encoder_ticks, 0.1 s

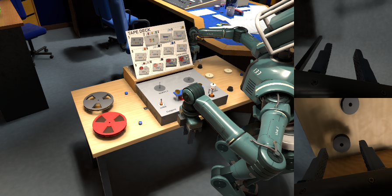R joints 93 65 -96 69 -87 88 139, 499 -499 69, -1 0 -100, -71 70 1, 60. L joints 81 84 -61 115 -82 109 -114, 351 399 179, 0 0 -100, -55 83 0, 41. Torso joints 268. Base. Camera 274 1056 838, 28 -76 -59, -94 -34 -2
3111,2784,951,2834,1054,3047,3625,60,2973,3002,1360,3361,1118,3289,754,41,268,0,0,2048

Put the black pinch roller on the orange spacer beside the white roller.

3107,2781,951,2834,1051,3040,3629,60,2972,3002,1359,3361,1118,3288,753,41,269,0,0,2048
